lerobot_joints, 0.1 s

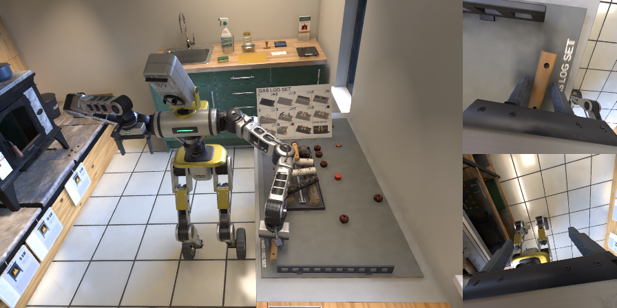R joints 147 43 -107 113 -43 97 -113, 303 -157 340, 0 0 -100, 0 -100 0, 110. L joints 72 49 -74 65 78 -88 7, 535 377 23, 0 0 -100, -13 -99 0, 46. Torso joints 375. Base. Camera 1281 338 1037, -80 -9 -60, -5 99 -9
{"right_j1.pos": 147.5, "right_j2.pos": 43.4, "right_j3.pos": -106.8, "right_j4.pos": 113.4, "right_j5.pos": -43.4, "right_j6.pos": 97.0, "right_j7.pos": -113.3, "right_grip.pos": 100, "left_j1.pos": 72.3, "left_j2.pos": 48.6, "left_j3.pos": -74.2, "left_j4.pos": 65.1, "left_j5.pos": 78.5, "left_j6.pos": -87.5, "left_j7.pos": 7.4, "left_grip.pos": 41, "t1.pos": 374.7, "forward.pos": 0.0, "left.pos": 0.0, "turn_left.pos": 0.0}

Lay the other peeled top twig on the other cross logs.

{"right_j1.pos": 147.5, "right_j2.pos": 43.4, "right_j3.pos": -106.8, "right_j4.pos": 113.4, "right_j5.pos": -43.4, "right_j6.pos": 97.0, "right_j7.pos": -113.3, "right_grip.pos": 100, "left_j1.pos": 72.3, "left_j2.pos": 48.5, "left_j3.pos": -74.2, "left_j4.pos": 65.0, "left_j5.pos": 78.4, "left_j6.pos": -87.5, "left_j7.pos": 7.5, "left_grip.pos": 5, "t1.pos": 374.7, "forward.pos": 0.0, "left.pos": 0.0, "turn_left.pos": 0.0}
